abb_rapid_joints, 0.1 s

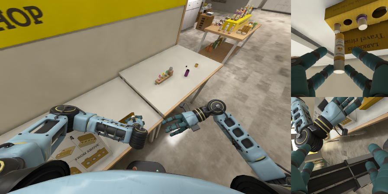R joints 0 44 -15 120 -73 86 -75, 294 -94 1086, -33 85 -41, 15 -38 -91, 99, tips 19 -58 131, 19 58 131, -19 58 131, -19 -58 131. L joints 54 28 -104 123 9 -107 28, 376 95 970, 64 25 -73, -35 94 1, 42, tips 18 29 131, 19 -29 131, -19 -17 130, -19 15 130. Torso joints 850. Base. Camera 127 4 1542, 61 4 -79, 7 -100 0
T_ROB_R: MoveAbsJ [-0.2,43.7,-14.9,120.0,-72.6,86.1,-75.4], vmax, fine, tool0;
T_ROB_R: g_MoveTo 99.5;
T_ROB_R: Set_thumb [18.7,-57.7,131.4];
T_ROB_R: Set_index [18.6,58.0,131.3];
T_ROB_R: Set_middle [-18.6,58.3,131.3];
T_ROB_R: Set_ring [-18.6,-57.6,131.4];
T_ROB_L: MoveAbsJ [53.7,27.7,-103.6,122.7,8.7,-107.0,27.7], vmax, fine, tool0;
T_ROB_L: g_MoveTo 41.8;
T_ROB_L: Set_thumb [18.5,28.8,131.0];
T_ROB_L: Set_index [18.6,-29.1,130.8];
T_ROB_L: Set_middle [-18.6,-16.8,130.3];
T_ROB_L: Set_ring [-18.6,15.5,130.3];
Set_torso [849.6];
Set_base [0.0,0.0,0.0];

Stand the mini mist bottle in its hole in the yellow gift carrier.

T_ROB_R: MoveAbsJ [-0.1,43.7,-14.9,120.0,-72.6,86.1,-75.3], vmax, fine, tool0;
T_ROB_R: g_MoveTo 99.8;
T_ROB_R: Set_thumb [18.8,-57.2,131.3];
T_ROB_R: Set_index [18.6,58.0,131.2];
T_ROB_R: Set_middle [-18.6,58.2,131.5];
T_ROB_R: Set_ring [-18.6,-57.9,131.3];
T_ROB_L: MoveAbsJ [51.2,28.5,-106.1,119.9,5.6,-106.3,32.1], vmax, fine, tool0;
T_ROB_L: g_MoveTo 42.3;
T_ROB_L: Set_thumb [18.5,29.3,130.7];
T_ROB_L: Set_index [18.6,-29.3,130.8];
T_ROB_L: Set_middle [-18.6,-3.7,125.7];
T_ROB_L: Set_ring [-18.6,1.4,124.3];
Set_base [0.0,-0.1,0.0];
